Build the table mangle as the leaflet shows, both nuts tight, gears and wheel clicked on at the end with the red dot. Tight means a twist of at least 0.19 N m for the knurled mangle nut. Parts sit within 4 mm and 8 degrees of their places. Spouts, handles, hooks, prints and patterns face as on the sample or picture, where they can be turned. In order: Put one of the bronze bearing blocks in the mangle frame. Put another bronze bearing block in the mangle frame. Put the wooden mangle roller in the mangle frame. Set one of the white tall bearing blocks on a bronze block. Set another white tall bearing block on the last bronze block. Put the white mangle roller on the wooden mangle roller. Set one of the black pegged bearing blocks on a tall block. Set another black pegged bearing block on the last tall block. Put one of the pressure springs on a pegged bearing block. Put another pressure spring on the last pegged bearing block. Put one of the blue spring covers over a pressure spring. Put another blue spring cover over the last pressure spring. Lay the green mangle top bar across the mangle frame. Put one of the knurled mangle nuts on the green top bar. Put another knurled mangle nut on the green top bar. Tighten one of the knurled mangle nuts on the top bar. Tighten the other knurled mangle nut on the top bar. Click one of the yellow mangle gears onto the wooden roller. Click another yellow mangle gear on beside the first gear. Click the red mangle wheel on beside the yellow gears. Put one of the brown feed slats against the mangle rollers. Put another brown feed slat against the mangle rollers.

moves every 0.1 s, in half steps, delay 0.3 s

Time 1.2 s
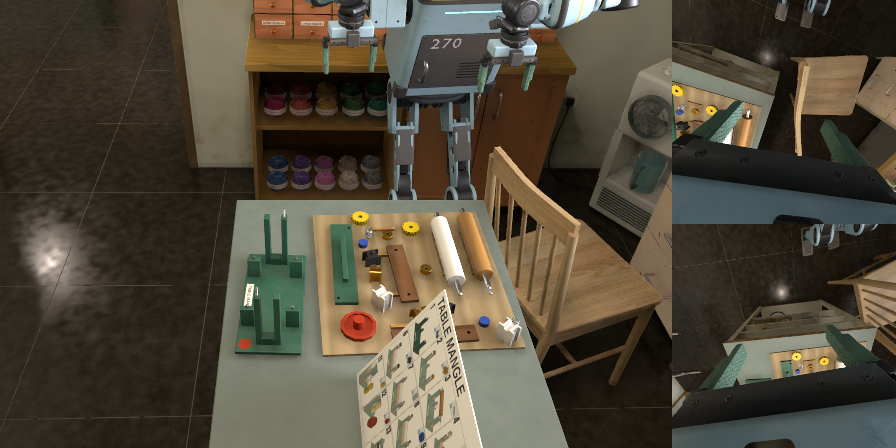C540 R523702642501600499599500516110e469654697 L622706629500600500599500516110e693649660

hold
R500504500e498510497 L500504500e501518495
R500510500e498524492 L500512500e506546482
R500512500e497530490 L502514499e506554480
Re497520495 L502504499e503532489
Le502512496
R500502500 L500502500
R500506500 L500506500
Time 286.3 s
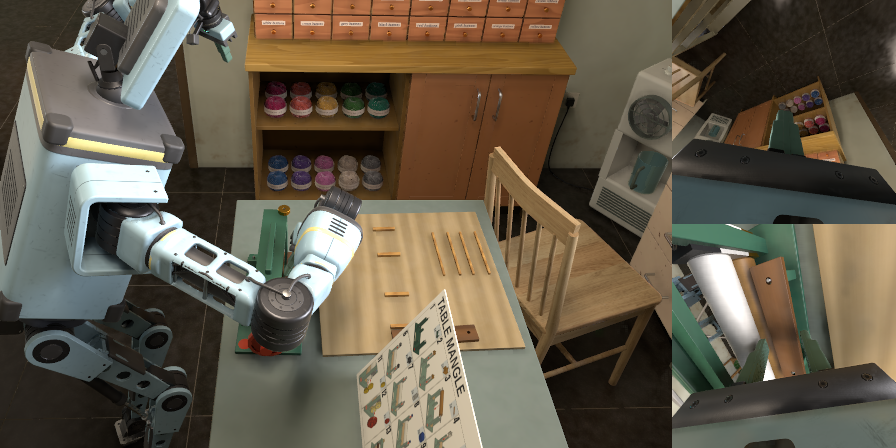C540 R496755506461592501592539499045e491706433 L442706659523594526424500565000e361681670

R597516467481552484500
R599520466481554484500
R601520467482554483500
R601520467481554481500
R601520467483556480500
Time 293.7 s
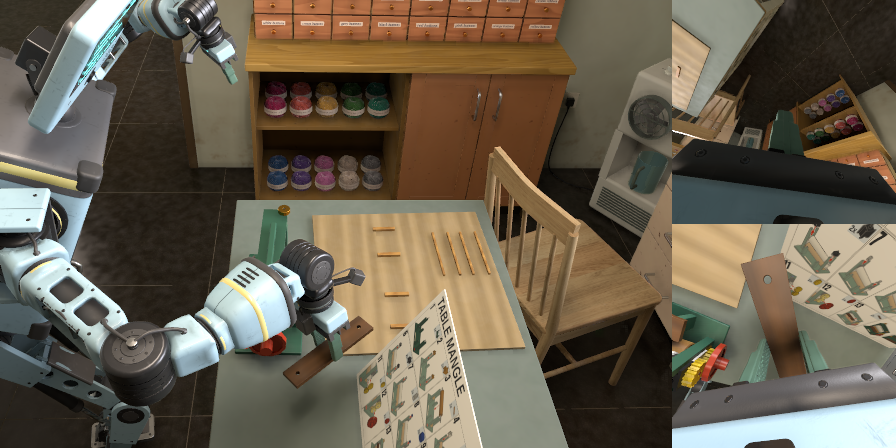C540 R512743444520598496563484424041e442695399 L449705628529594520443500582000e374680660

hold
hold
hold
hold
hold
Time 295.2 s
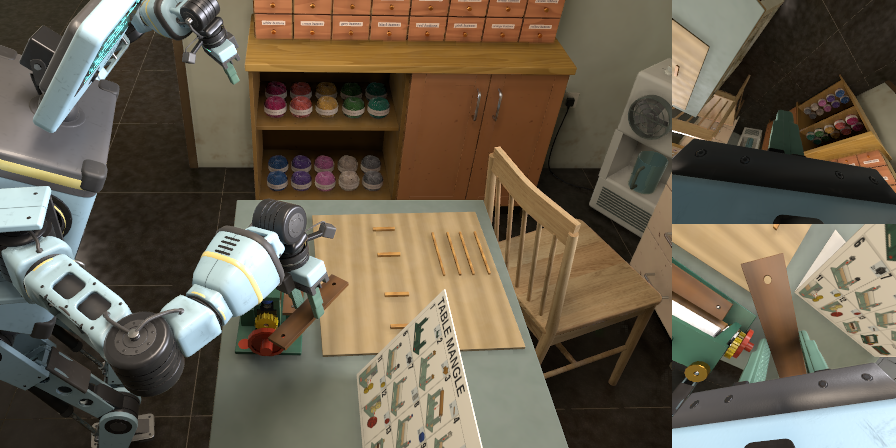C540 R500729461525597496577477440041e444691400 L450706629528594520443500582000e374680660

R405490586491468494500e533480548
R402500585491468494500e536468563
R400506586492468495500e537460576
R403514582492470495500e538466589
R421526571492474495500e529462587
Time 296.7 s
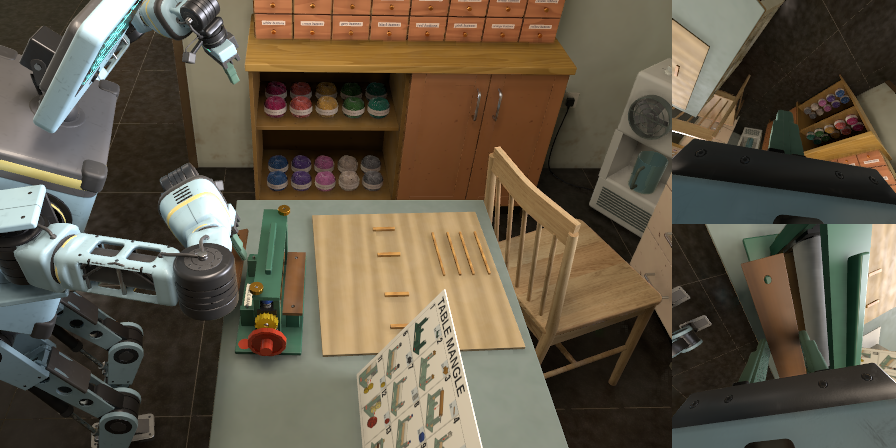C540 R461747506539592501592461499041e461688432 L450706629528594520443500582000e374680660

R509518499
R506512499
R504508500
R503504501
hold
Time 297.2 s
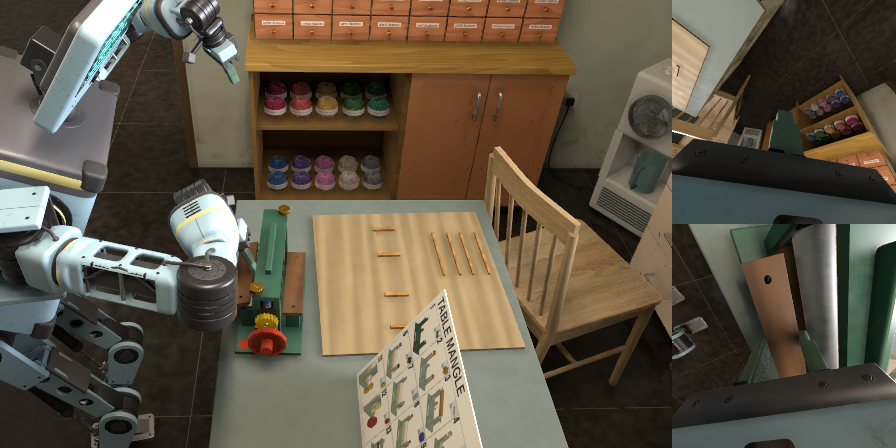C540 R466755506539592501592461499041e461693432 L450706629528594520443500582000e374681660

hold
R500502500
hold
R503504501
R505506501
R507508500
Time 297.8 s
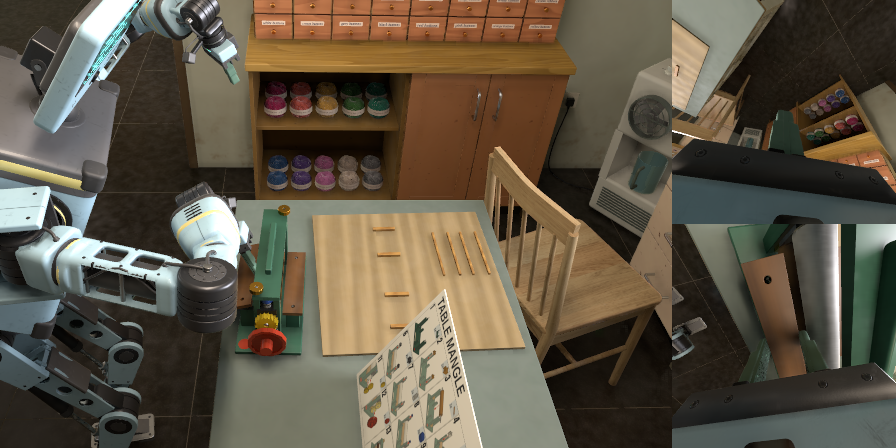C540 R466757506539592501592461499041e461694432 L450706629528594520443500582000e374681660

R505510501
R503510501
R502510499
R502508499
hold
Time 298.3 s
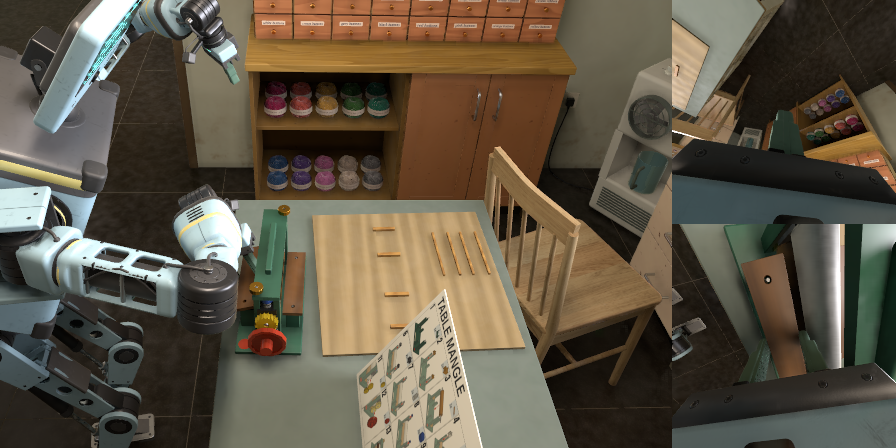C540 R468759507539592501592461499041e461695432 L450706629528594520443500582000e374681660

R500502500
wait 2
R498502501
R498502501500500500510
R497502499500500500504
hold
R500500500
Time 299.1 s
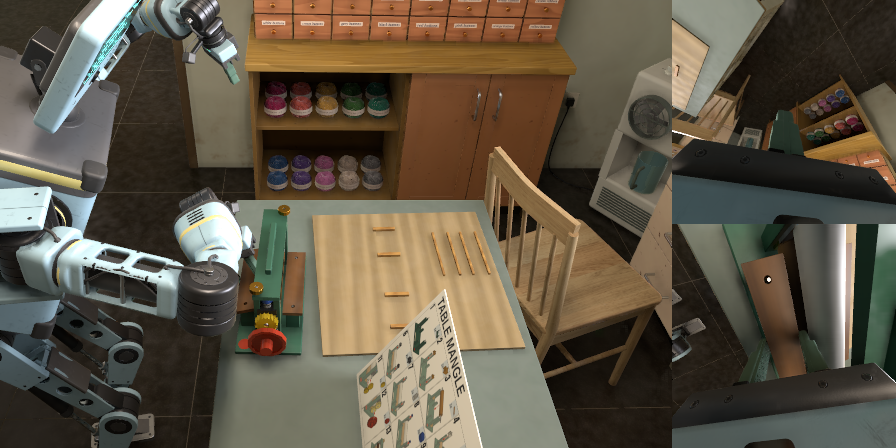C540 R468760507540592501592460499041e461696432 L450706629528594520443500582000e374681660

R500498500
R498490501
R493478500
R484458500
R475438501
R468420501e500448504
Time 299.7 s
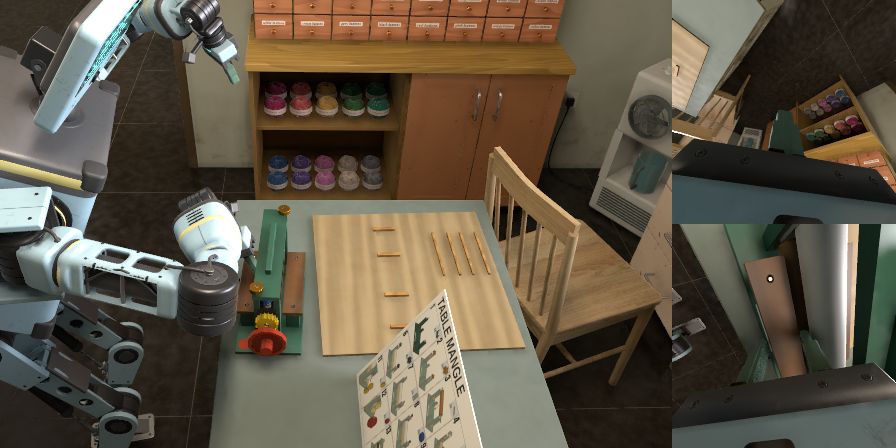C540 R467759507539592501592461499045e461695432 L450706629528594520443500582000e374681660

R461406500e499438505
R459400502e496434509
R461402500
R465414500
R471430501
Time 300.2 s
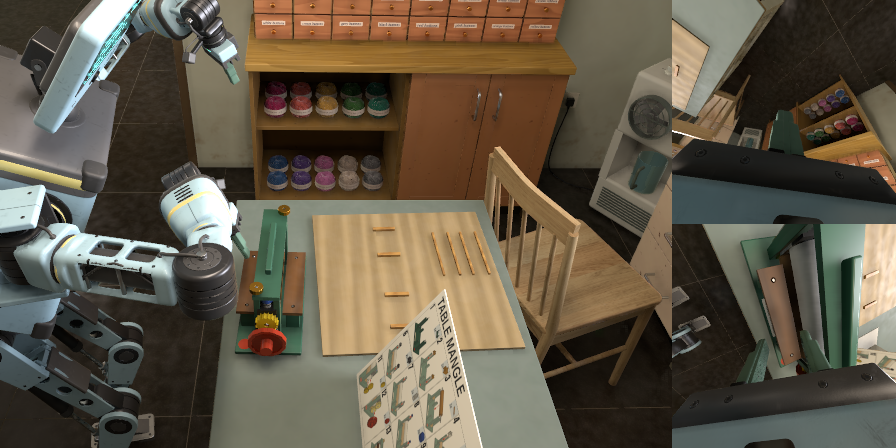C540 R460741507540592501592460500045e461685432 L450706629528594520443500582000e374680660

R479452501
R488470500
R496488500
R500496500
hold
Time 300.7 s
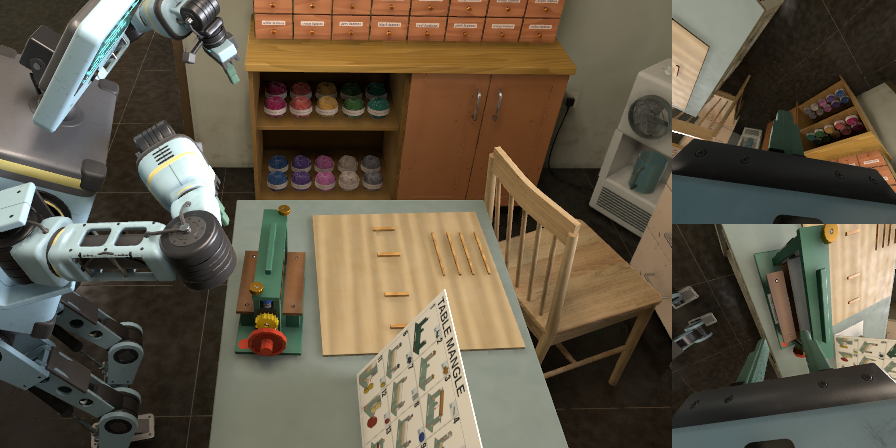C540 R451720507540592501592460500045e459671435 L450706629528594520443500582000e374680660

hold
L500500500500500500540
L500500500500500500540
L500500500500500500540
L500500500500500500530
hold
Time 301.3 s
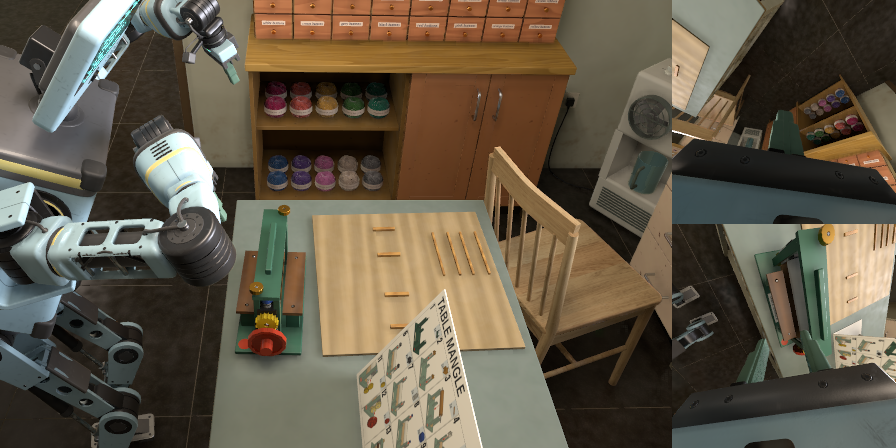C540 R450719507540592501592460500045e459670435 L450706629528594520443500582000e374680660

hold
hold
hold
hold
hold
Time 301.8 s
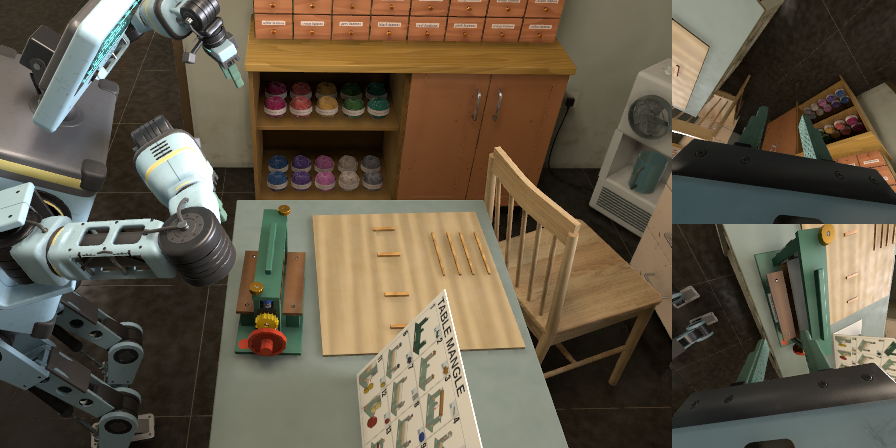C540 R450719507540592501592460500045e459670435 L450706629528594520443500582045e374680660

hold
hold
hold
hold
hold
